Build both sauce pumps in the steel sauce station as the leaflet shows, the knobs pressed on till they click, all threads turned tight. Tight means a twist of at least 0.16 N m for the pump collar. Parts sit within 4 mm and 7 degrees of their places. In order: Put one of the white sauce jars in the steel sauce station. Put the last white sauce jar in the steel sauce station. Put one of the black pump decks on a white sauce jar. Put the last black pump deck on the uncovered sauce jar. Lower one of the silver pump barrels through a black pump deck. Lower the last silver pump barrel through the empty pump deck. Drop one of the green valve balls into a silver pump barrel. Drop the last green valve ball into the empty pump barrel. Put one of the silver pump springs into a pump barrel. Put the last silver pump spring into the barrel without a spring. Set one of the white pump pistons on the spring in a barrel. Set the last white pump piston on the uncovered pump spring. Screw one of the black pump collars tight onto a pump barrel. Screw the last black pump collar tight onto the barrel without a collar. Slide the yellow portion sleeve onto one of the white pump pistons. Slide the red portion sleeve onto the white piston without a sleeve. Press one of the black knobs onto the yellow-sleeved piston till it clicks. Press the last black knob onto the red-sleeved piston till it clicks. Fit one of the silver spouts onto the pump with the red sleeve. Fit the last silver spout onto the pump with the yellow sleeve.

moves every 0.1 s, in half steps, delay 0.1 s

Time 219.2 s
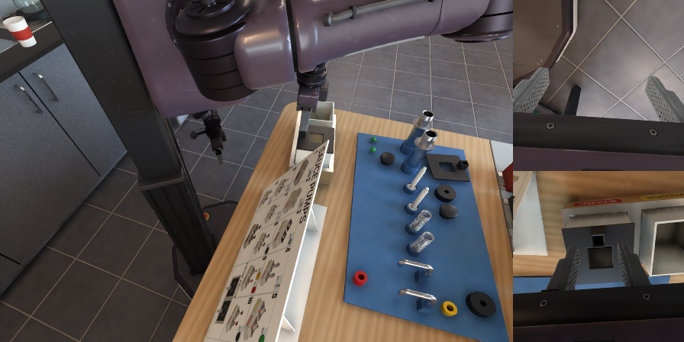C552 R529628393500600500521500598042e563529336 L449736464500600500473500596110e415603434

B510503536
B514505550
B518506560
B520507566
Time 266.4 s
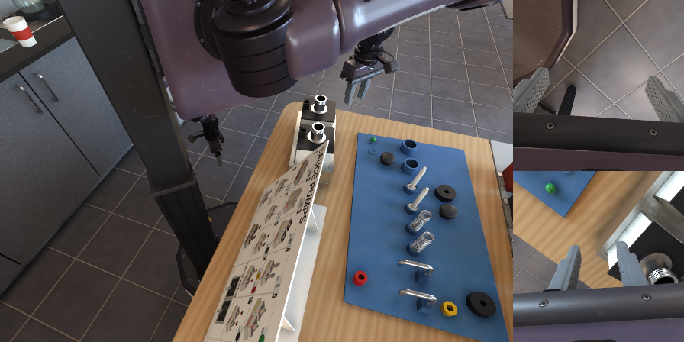C552 R576635419499600500412499453040e570530354 L447736461500600500464500593110e417603428

R599598487
R576596489
R550584493
R527562495e491560514
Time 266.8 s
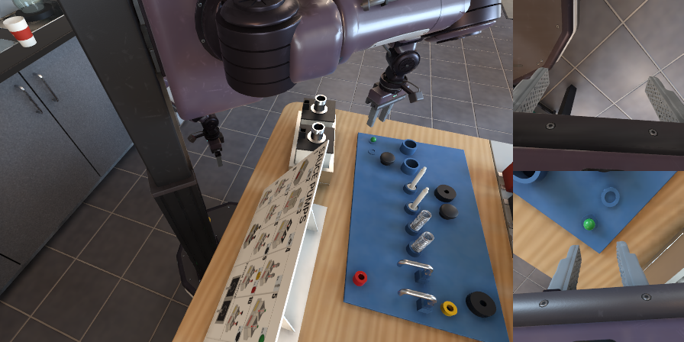C552 R593655417499600499412499453040e569544359 L447736461500600500464500593110e417603427

R508540497e494542508
R499522497
hold
R498500499
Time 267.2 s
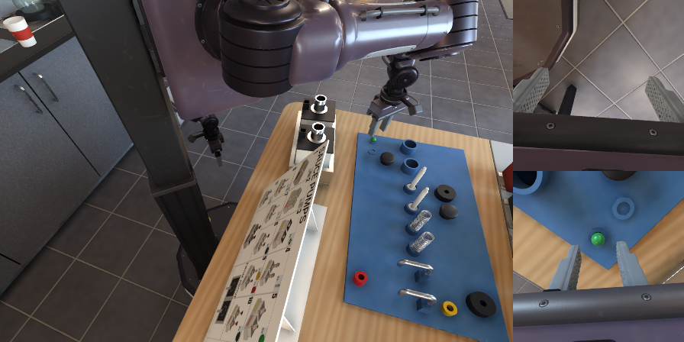C552 R595661417500600500412500453040e568550360 L447736461500600500464500593110e416603427

hold
hold
R500512500
R499526502
R497534501
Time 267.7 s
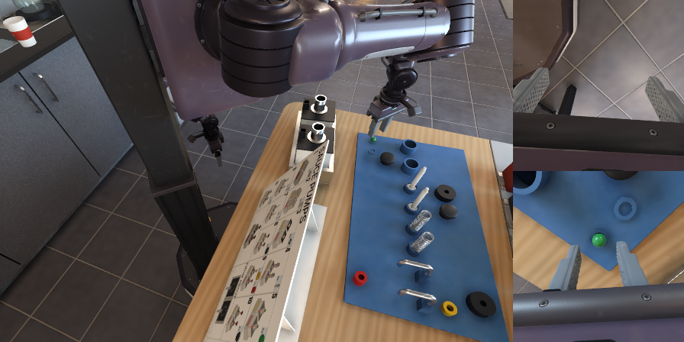C552 R595664417500600500412500453040e567552362 L447736461500600500464500593110e417603427

R498536499e488538507
R499530497
R499520497
hold
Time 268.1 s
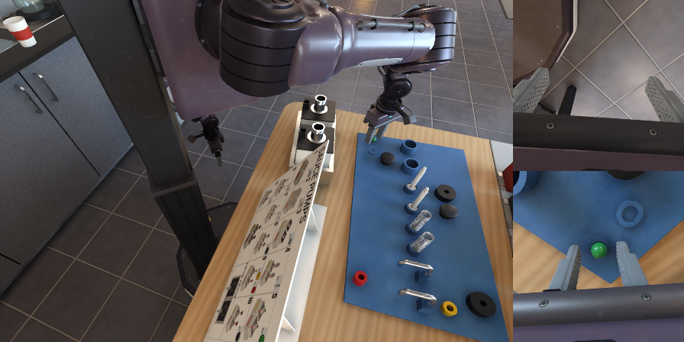C552 R595670417500600500412500453040e566558363 L447736461500600500464500593110e417603427

R497502496
hold
hold
R499498497501500498474
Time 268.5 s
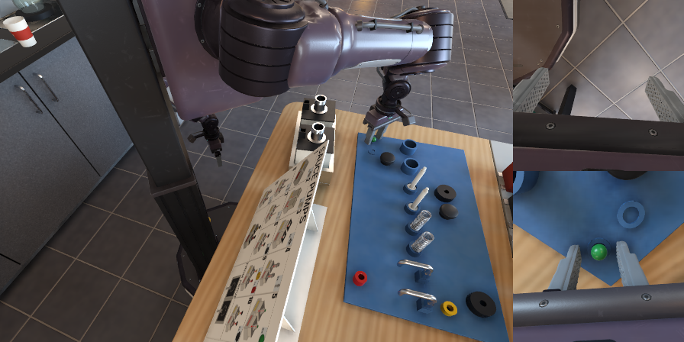C552 R595671417500600500412500453040e565559363 L447736461500600500464500593110e417603427

hold
hold
hold
hold
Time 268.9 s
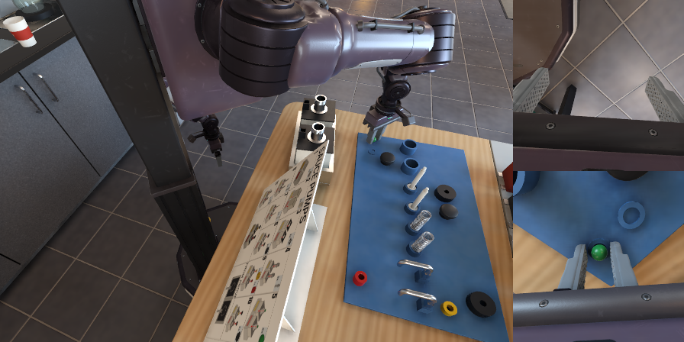C552 R595671417501600500412501453017e566559363 L447736461500600500464500593110e417603427

hold
hold
R498490499
R499480497
R499464497
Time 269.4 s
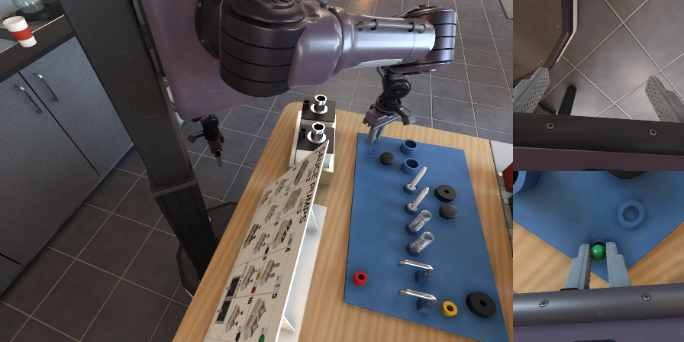C552 R595670417501600500412501453017e566558363 L447736461500600500464500593110e417603427

R495448496
R483430490
R465420481
R442416473
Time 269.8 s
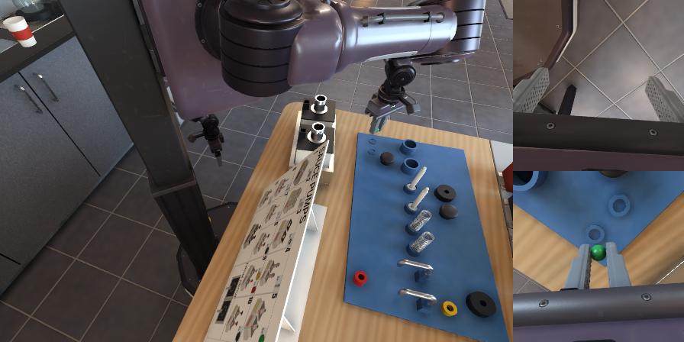C552 R592658416501600500412501453017e569551358 L447736461500600500464500593110e417603427

R422416463e516444437
R408416457e511444434
R398416454e506450441 Le502500501
R394424452e501462450
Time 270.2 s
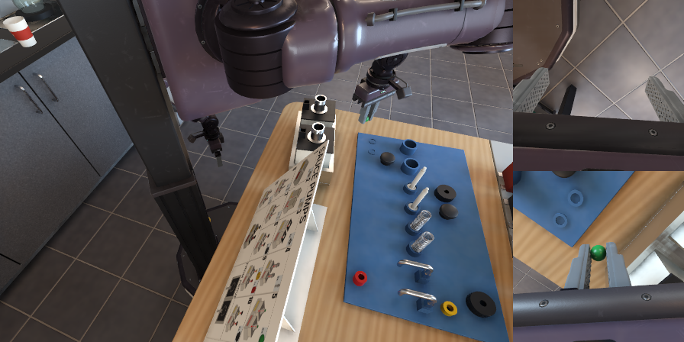C552 R575639408501600501412502453017e573538343 L447736461500600500464500593110e416604427

R398434454e498464462
R396452453e494456475
R400466455e494460484
R409484459e497484496
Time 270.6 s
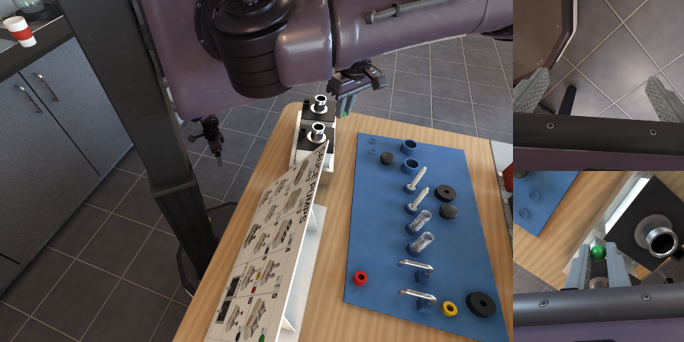C552 R550625397501600501412502453017e573527333 L447736461500600500464500593110e417603427

R425496467
R448500478
R469500486
R484500492
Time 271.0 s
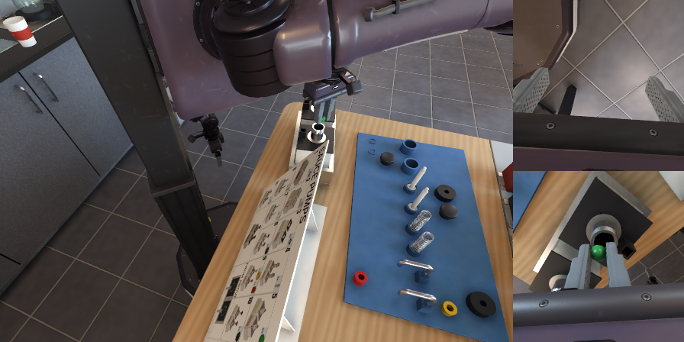C552 R539625391501600500412501453017e573527334 L447736461500600500464500593110e417603428

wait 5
R498500499
hold
R498500499
hold
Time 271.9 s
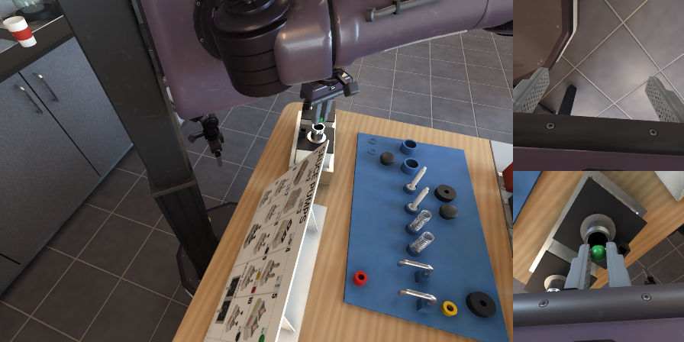C552 R538625391501600500412501453017e573527334 L447736461500600500464500593110e417603428

hold
R498508499
R498518499
R500518500
R501514498
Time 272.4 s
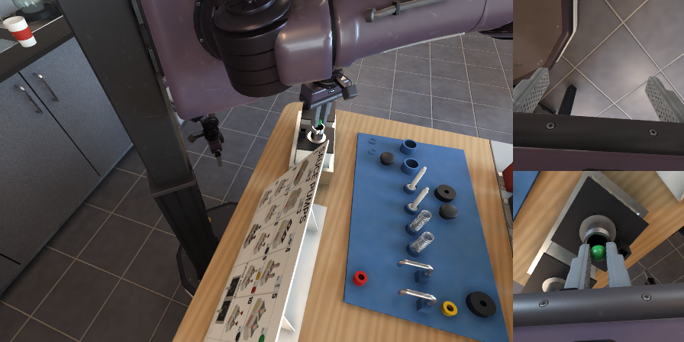C552 R538628392500600500412500453017e573529335 L447736461500600500464500593110e417603428

R499508497
hold
hold
R498500499500500500527
hold
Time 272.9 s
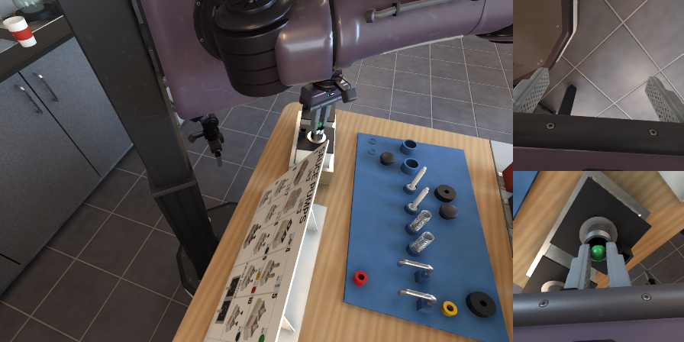C552 R538629392501600500412501453017e573530335 L447736461500600500464500593110e417603428

hold
R499498497
hold
hold
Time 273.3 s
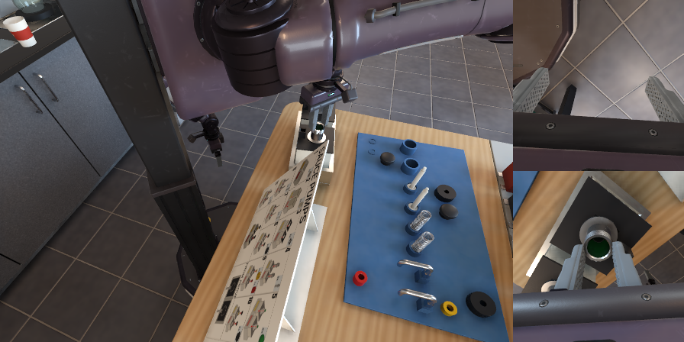C552 R538629392501600500412500453044e573530335 L447736461500600500464500593110e417603428

hold
hold
R498498499
R498490499
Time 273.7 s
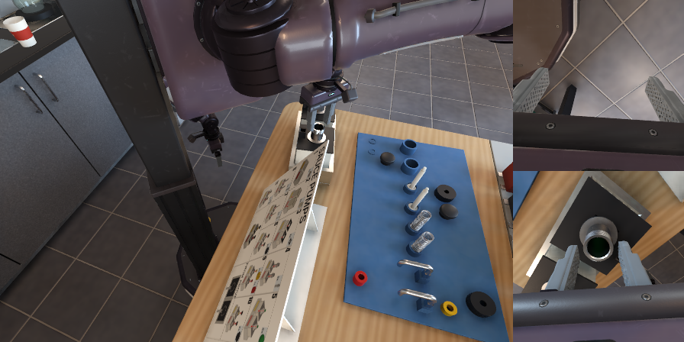C552 R538629392501600500412500453044e573530335 L447736461500600500464500593110e417603428

R499480497
R503480493
R511486485
R527494471e497490454
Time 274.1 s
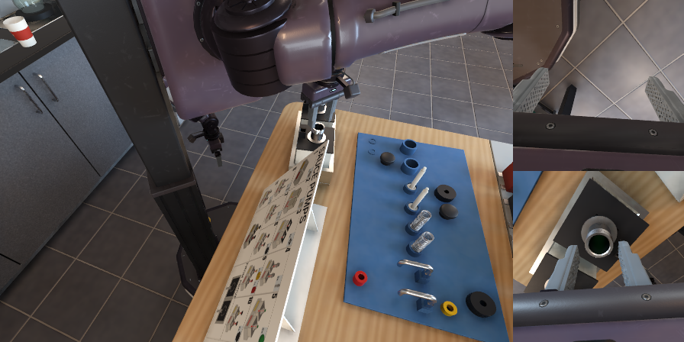C552 R539626391501600500412501453044e573528334 L447736461500600500464500593110e417603428

R544504454e494494433
R558514437e489502415
R572520426e482508401
R579526418e474512400
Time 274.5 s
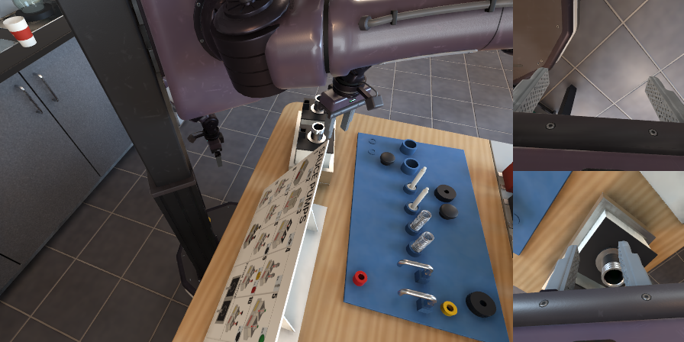C552 R552628378500600500412500453044e571528314 L447736461500600500464500593110e417603428

R579530418500500500500e469514406
R580528418e467514420
R581528421e466526427
R580528418e465532437
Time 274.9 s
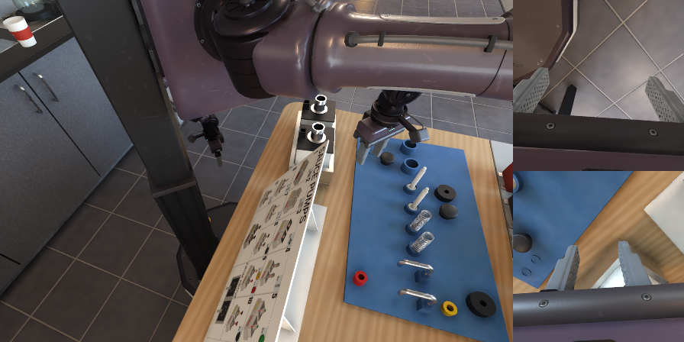C552 R571635361500600501412500453044e564532295 L447736461500600500464500593110e417603428

R579530418
R579528420e473526459
R579526422e481524474
R568524430
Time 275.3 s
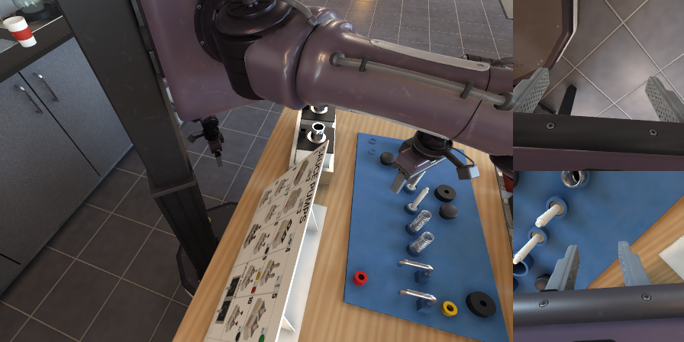C552 R589641343500600500412500453044e558538286 L447736461500600500464500593110e417603427

R555518444
R538512462
R522506477
hold
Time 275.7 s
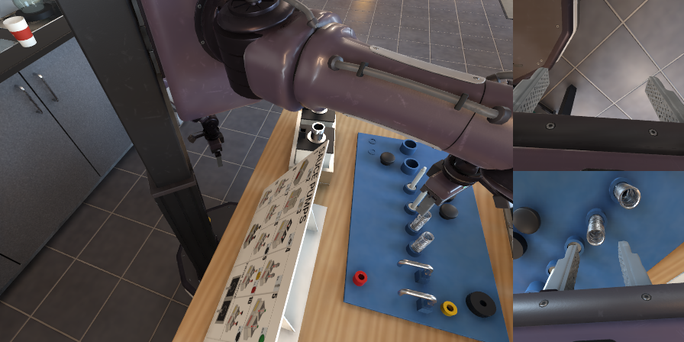C552 R598645334500600500412500453044e557539284 L447736461500600500464500593110e417603427

R501498498
hold
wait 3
R496498503
R496496505
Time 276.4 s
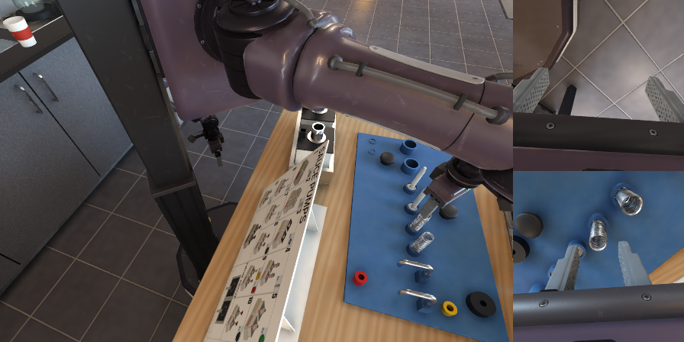C552 R599645333500600500412500453044e557539284 L447736461500600500464500593110e417603427

hold
R499498502
hold
hold
R497512501
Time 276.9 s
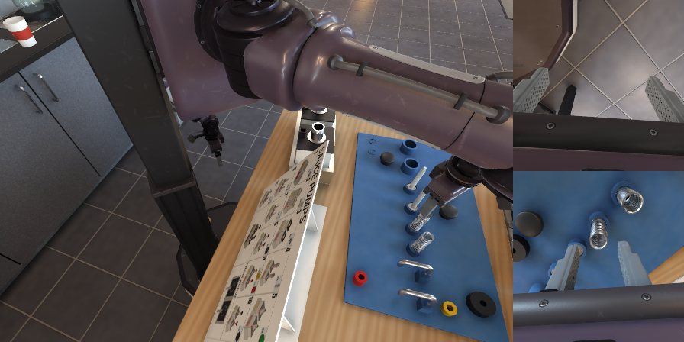C552 R599645334500600500412500453044e557539285 L447736461500600500464500593110e417603427

R497526501
R497534501
R497534501e506522510
R498528499e507522508
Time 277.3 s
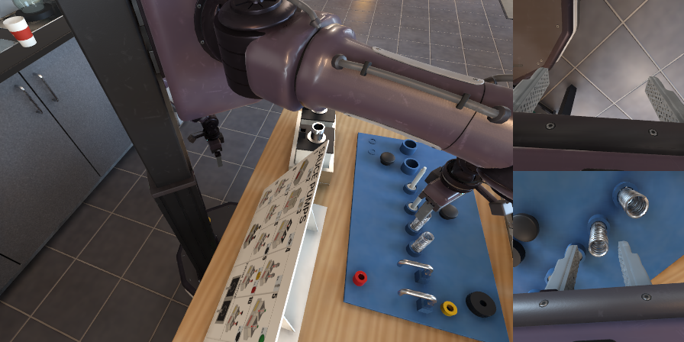C552 R599652334500600500412500453044e559542286 L447736461500600500464500593110e417603427

R498520499500500500500
R499510502
R497502501
hold
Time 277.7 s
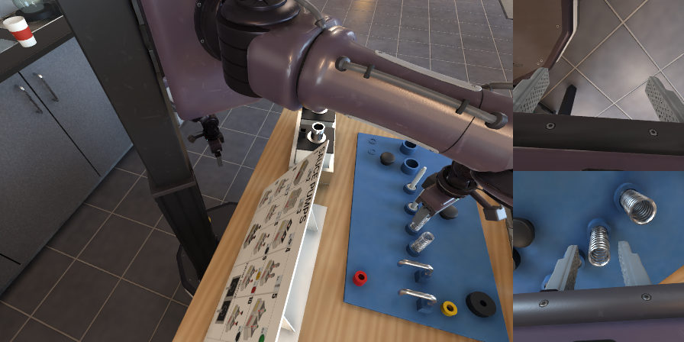C552 R599655334500600500412500453044e559544287 L447736461500600500464500593110e417603428

hold
R497498501500500500476
hold
hold
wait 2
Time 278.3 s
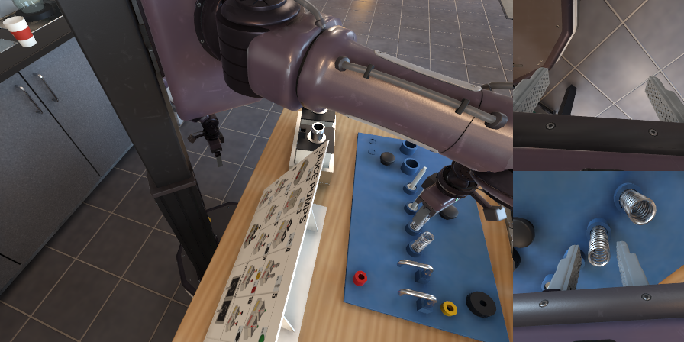C552 R599655334500600500412500453025e559544287 L447736461500600500464500593110e417603428

hold
R497496501
R497490501
R497482501
R497468501
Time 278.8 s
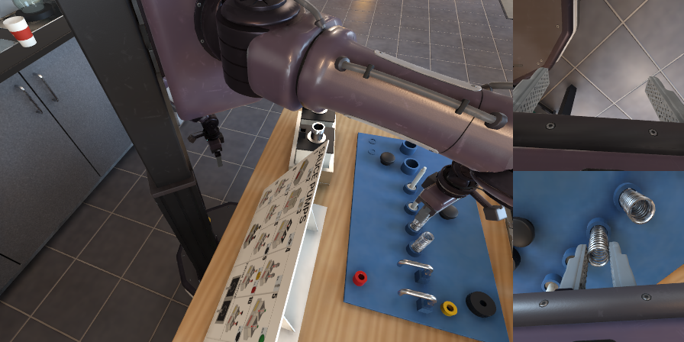C552 R599654334500600500412500453024e559543286 L447736461500600500464500593110e417603428

R497452501
R492436512
R484426525
R472422546
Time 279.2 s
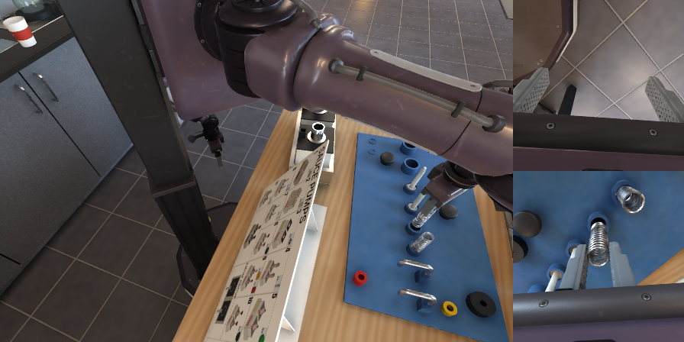C552 R598642335500600501412500453024e556540284 L447736461500600500464500593110e417603428

R460422567
R448422588e525466536
R442422601e533442553
R437424605e533426566
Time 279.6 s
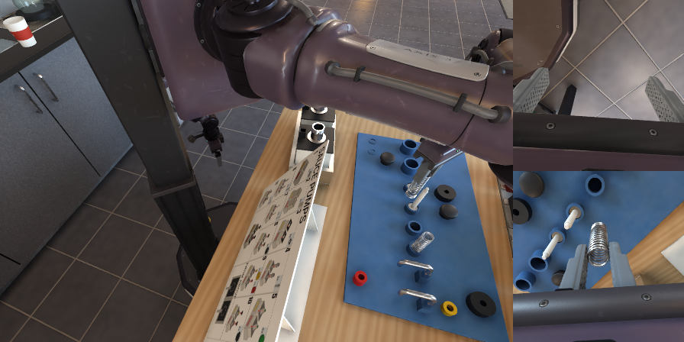C552 R588625351500600500412500453024e560531290 L447736461500600500464500593110e417603428

R435428604e529426575
R435440604e524428584
R435454604e523442592
R436470603e522466599
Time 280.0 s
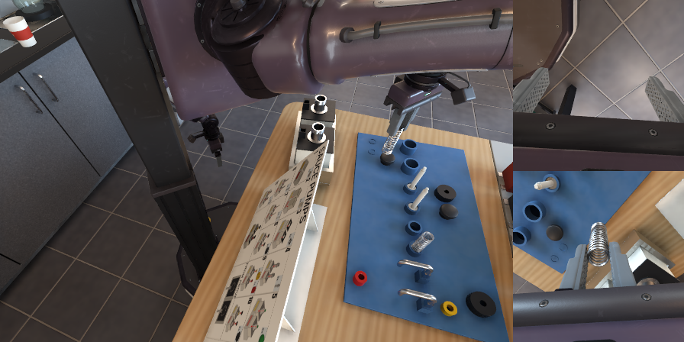C552 R575611374500600500412500453024e566516308 L447736461500600500464500593110e417603428

R438484603e521484601
R437494605e517492605
R437498605e511496609
R438498603e502500609
